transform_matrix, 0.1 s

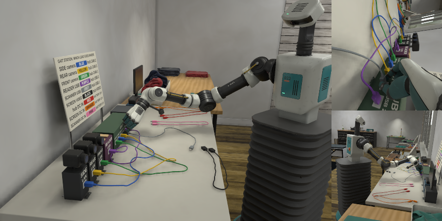R 608 -545 855, 48 -40 -78, 64 77 -1, 0, tips 23 40 122, 15 64 126, 7 46 62, -10 43 56, -22 42 51. Base. Camera 1225 519 1325, -61 -74 -28, -78 63 2
matrix: -0.606 0.637 0.477 0.608 0.493 0.771 -0.403 -0.545 -0.624 -0.009 -0.781 0.855; gripper: 0.000; thumb: 0.023 0.040 0.122; index: 0.015 0.064 0.126; middle: 0.007 0.046 0.062; ring: -0.010 0.043 0.056; little: -0.022 0.042 0.051
base: 0.000 0.000 0.000

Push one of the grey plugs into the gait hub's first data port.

matrix: -0.604 0.638 0.478 0.608 0.494 0.770 -0.404 -0.546 -0.625 -0.008 -0.780 0.855; thumb: 0.024 0.039 0.122
